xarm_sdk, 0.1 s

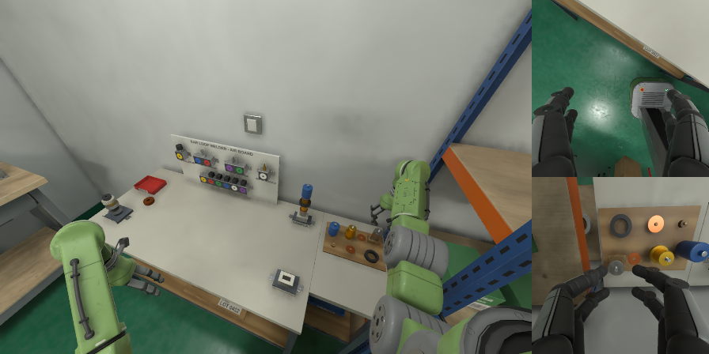R 549 -544 150, 0 0 -100, 47 88 0, 34, tips 18 -25 147, 18 25 147, -18 25 147, -18 -25 147. L 394 353 168, 0 0 -100, 0 -100 0, 126, tips 18 74 147, 18 -74 147, -18 -74 147, -18 74 147. Base. Camera 119 -11 775, 78 -9 -62, -12 -99 0
right.set_servo_cartesian([548.9, -544.2, 149.6, -179.8, 0.1, 152.2])
right.set_gripper_position(227)
right.move_thumb(18.4, -25.0, 146.6)
right.move_index(18.4, 24.6, 146.5)
right.move_middle(-18.4, 24.6, 146.5)
right.move_ring(-18.4, -24.6, 146.5)
left.set_servo_cartesian([393.9, 353.1, 167.6, -179.9, 0.1, 0.0])
left.set_gripper_position(850)
left.move_thumb(18.4, 74.0, 146.6)
left.move_index(18.4, -74.1, 146.5)
left.move_middle(-18.4, -74.1, 146.5)
left.move_ring(-18.4, 74.1, 146.5)
base.move(0.0, 0.0, 0.0)

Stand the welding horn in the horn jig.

right.set_servo_cartesian([547.7, -547.6, 126.6, -179.8, 0.1, 152.2])
right.move_thumb(18.4, -24.9, 147.1)
right.move_index(18.4, 24.9, 146.6)
right.move_middle(-18.4, 24.9, 146.6)
right.move_ring(-18.4, -24.9, 146.6)
left.set_servo_cartesian([393.9, 353.1, 167.6, -180.0, 0.0, 0.0])
base.move(0.2, 0.0, 0.0)
